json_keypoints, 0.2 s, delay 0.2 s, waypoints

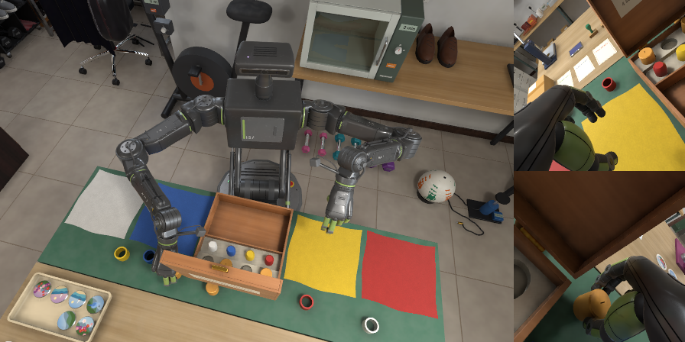R 606 -282 795, 0 -9 -100, 100 -3 1, 33, tips 15 22 124, 24 70 125, 6 69 125, -9 40 59, -21 40 54. L 457 221 947, 2 -1 -100, -98 21 -2, 51, tips 15 -14 124, 23 -80 126, 6 -80 125, -10 -41 66, -21 -39 60. Base. Camera 871 -4 1864, -54 -1 -84, -4 100 1
{"right": {"points": [605.3, -271.1, 914.9, 579.2, -281.0, 795.2, 632.2, -282.4, 795.5], "thumb": [15.3, 21.6, 124.3], "index": [23.9, 70.1, 125.1], "middle": [6.1, 69.2, 124.9], "ring": [-9.4, 40.2, 59.3], "little": [-21.0, 39.8, 53.9]}, "left": {"points": [455.6, 223.2, 1067.4, 422.9, 229.0, 946.8, 492.1, 213.8, 948.1], "thumb": [14.7, -13.8, 124.2], "index": [23.3, -79.5, 125.5], "middle": [6.0, -79.7, 125.4], "ring": [-9.7, -40.7, 65.9], "little": [-21.0, -39.5, 59.6]}, "base": [0.0, 0.0, 0.000]}

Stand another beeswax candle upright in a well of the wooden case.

{"right": {"points": [594.3, -271.7, 945.1, 575.5, -281.8, 825.5, 614.0, -282.8, 825.7], "thumb": [16.3, 36.7, 121.3], "index": [22.9, 62.6, 123.8], "middle": [6.1, 62.7, 123.0], "ring": [-9.9, 41.3, 56.5], "little": [-21.1, 40.9, 51.5]}, "left": {"points": [454.8, 223.5, 1066.9, 422.3, 228.6, 946.2, 491.6, 214.3, 947.7], "thumb": [14.7, -13.9, 124.2], "index": [24.2, -80.2, 125.6], "middle": [6.0, -79.8, 125.4], "little": [-20.8, -39.5, 59.7]}, "base": [-0.1, -0.1, 0.000]}
